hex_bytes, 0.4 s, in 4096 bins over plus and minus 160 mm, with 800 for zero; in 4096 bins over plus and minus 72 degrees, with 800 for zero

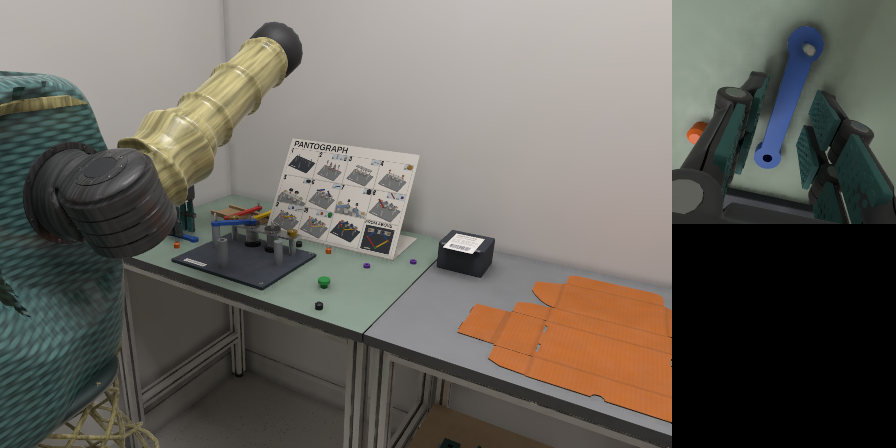R -437 530 1397, 1 100 0, 50 0 87, 34. Base. Camera 563, 1 34 94, 100 -3 0

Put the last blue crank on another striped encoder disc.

80080587C800800806B19800800800
